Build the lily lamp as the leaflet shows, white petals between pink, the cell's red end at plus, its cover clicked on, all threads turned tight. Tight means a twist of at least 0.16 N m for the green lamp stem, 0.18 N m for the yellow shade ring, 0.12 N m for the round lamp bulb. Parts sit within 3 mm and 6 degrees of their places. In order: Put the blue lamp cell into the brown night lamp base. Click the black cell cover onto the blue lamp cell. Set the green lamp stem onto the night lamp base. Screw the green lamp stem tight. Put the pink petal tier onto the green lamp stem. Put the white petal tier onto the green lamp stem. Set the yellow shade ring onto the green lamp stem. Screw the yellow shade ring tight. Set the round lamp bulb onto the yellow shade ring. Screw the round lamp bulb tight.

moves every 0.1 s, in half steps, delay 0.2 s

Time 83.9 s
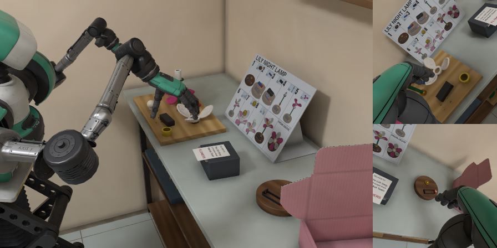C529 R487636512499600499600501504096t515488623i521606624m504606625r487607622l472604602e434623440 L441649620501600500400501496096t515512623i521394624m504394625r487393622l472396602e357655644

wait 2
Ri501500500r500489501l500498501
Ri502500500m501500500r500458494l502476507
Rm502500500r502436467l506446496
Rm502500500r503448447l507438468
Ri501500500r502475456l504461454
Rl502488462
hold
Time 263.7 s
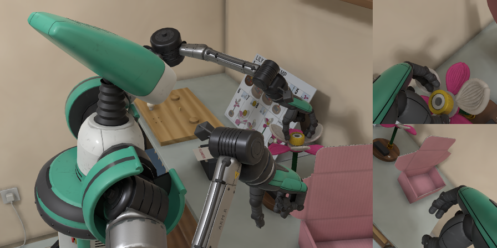C529 R535630397500600500581500559037t515521624i524573626m506573626r490540566l479539560e484639330 L576656513500600499405500467049t515485625i524421625m506421626r490459566l478461560e484601557

L500498500503392501500
L497500499501390502500e560510408
L497500499501390502500
L497500499501398504500
L497500497501408504500
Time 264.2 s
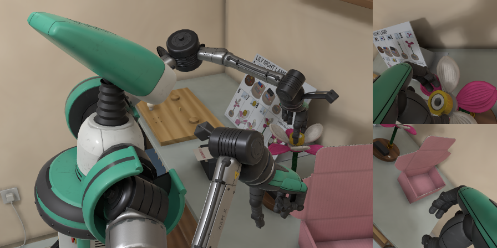C529 R535630397500600500581500559037t515521624i524573626m506573626r490540566l479539560e484639330 L576656513501600499469500405049t515485625i524421625m506421626r490459566l478461560e497599538

L497500497501430502500
L497500499501456502500
L498500501500478500500
L498498501
hold
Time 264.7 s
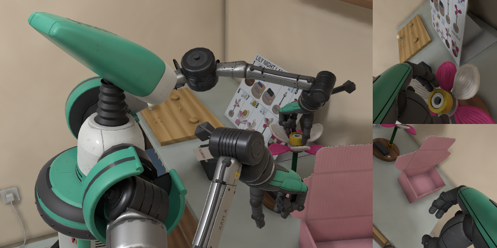C529 R535630397500600500581500559037t515521624i524573626m506573626r490540566l479539560e484640330 L576656513500600500537500407049t515485625i524421625m506421626r490459566l478461560e506607520

hold
hold
Lt500495500i500504500m500505500
Li500505500m500506500
Lt500495500i500505500
Lt500495500i500505500m500505500
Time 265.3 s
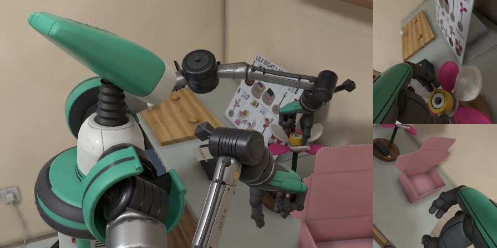C529 R535630397500600500581500559037t515521624i524573626m506573626r490540566l479539560e484640330 L576656513500600500541500409045t515483625i524423625m506424626r490459566l478461560e507607520

Li500504500
Lt500497499i500501500m500502499
Lt501491498i499503499m500504498r500500497l501500498
Lt501485497i499506499m500507498
L500500500500508500500t501486497m500507498l501500497
L500500500500524500500t501486497i499507499m500508498r500500497
L500500500500548500500l500500498
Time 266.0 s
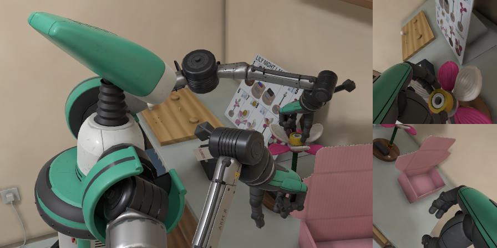C529 R535630397500600500581500559037t515521624i524573626m506573626r490540566l479539560e484640330 L576656513500600500541500409036t515479624i524428625m506428625r490459564l479461558e507607520

L503500501500574500500r500500497l500500498e471466561
L503500501500594500500i500508499r500500497l500500498
L503500501500604500500e448464585
L503500501500610500500r500499497l500499498
L504500501500612500500
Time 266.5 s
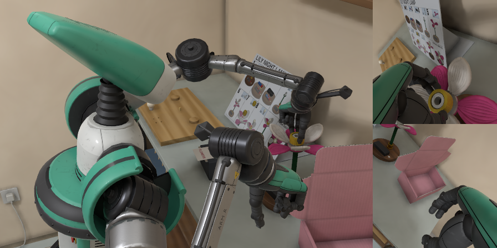C529 R535630397500600500581500559037t515521624i524573626m506573626r490540566l479539560e483639330 L576656513500600500494500400035t515479624i523428625m506429625r490459560l479460555e501601531

L504500499498612501500e441504585
L502500499497610499500t502485497i499506498r499499498l500499498
L502500499497610499500e445524571
L502502499499612498500
L501502497499610498500
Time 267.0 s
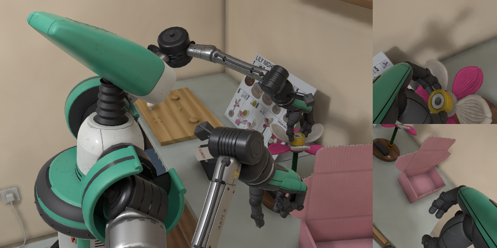C529 R535630397500600500581500559037t515521624i524573626m506573626r490540566l479539560e483639330 L576656513499600500415500447035t515480624i524429626m506429625r490458557l479459553e487600553

L502502499499606498500e479546535
L502502499499602498500
L501502497500602500500e513564506
L501504497500602500500
L499506498498606501500
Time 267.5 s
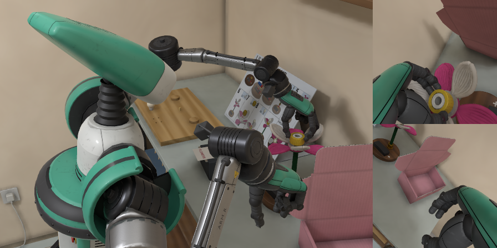C529 R535630397500600500581500559037t515521624i524573625m506573626r490540566l479539560e484640330 L576656513500600501407500537035t516480624i524429625m506430625r490458556l478459551e480610563

L499506498498610501500
L499506496501608502500
L496506495501604502500e576504409
L496506495501586502500t498485497m500506498r500499499
L497506497501564502500
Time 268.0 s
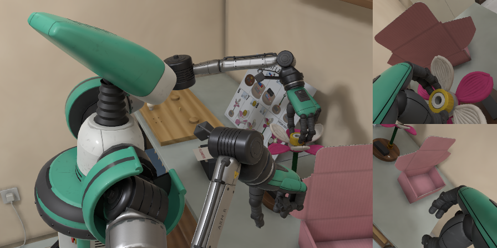C529 R535630397500600500581500559037t515521624i524573626m506573626r490540566l479539560e484640330 L576656513501600500472500596035t517480624i524429625m506430625r490458556l478459551e492622555

L495506498501538502500
hold
hold
hold
L499502496t500492499i500503500m500503499
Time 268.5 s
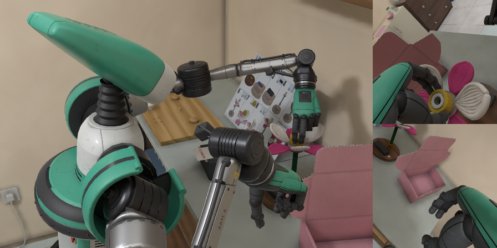C529 R535630397500600500581500559037t515521624i524573626m506573626r490540566l479539560e484639330 L576656513501600499519501598035t515480624i524429625m507430625r490457556l478459551e502621539

Lt500499500i500501500m500501500
L499500498t500501500i500499500m500499500
Lt500501500i500498500m500498500
L497500499501490502500t500501500i500497500m500497500e493494515
L498500501501476502500t500502500i500497500m500497500
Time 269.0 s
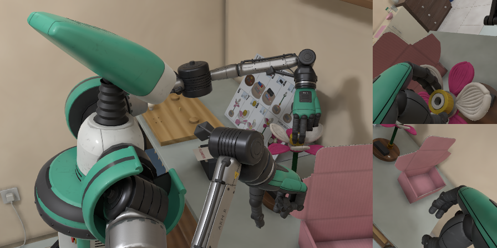C529 R535630397500600500581500559037t515521624i524573626m506573626r490540566l479539560e483639330 L576656512501600499519500598038t515482624i524429625m507429625r490457556l478459551e503620539

L499500503501450502500t500504500i500495500m500494500r500501502l500501502
L501500502500428500500r500502506l501502505
L501498504500408500500t501501500i500496500m500496500r500501504l500501504e428494590
L501496504500398500500r500502504
L499496503499394498500r500501505l500500502
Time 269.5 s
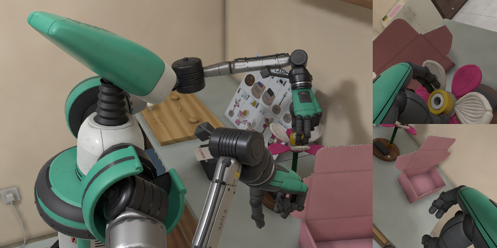C529 R535630397500600500581500559037t515521624i524573626m506573626r490540566l479539560e483639330 L576656512500600500489500599048t514486624i524423625m507423625r490458558l478460553e496621550

L499496498499394498500t500499500e440462545
L499496498499394498500r500499503
L499496498499396498500r500500502l500500502
L500498500499398498500r500500501e491440488
L500498500500398500500
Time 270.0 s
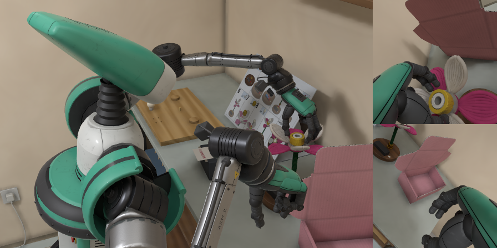C529 R535630397500600500581500559037t515521624i524573626m506573626r490540566l479539560e483639330 L576656513499600500415499553049t515485624i524421625m507421625r490460565l478460557e481613563

L500498500500396500500l501500501
L502498499503394501500
L502498499503392501500e552466432
L500498500503392501500l500501501
L498498501503392501500e561486416
